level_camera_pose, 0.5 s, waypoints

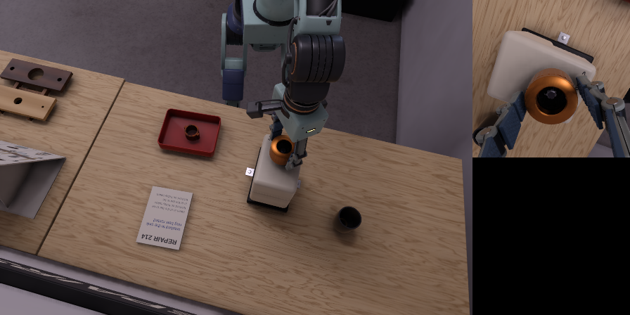R 124 634 319, 0 100 -1, -39 1 92, 69. Base. Camera 820, 2 91 42, 100 -3 0
R531658330500600499461501592069 B500500500

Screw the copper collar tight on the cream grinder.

R531658330500600499401500514069
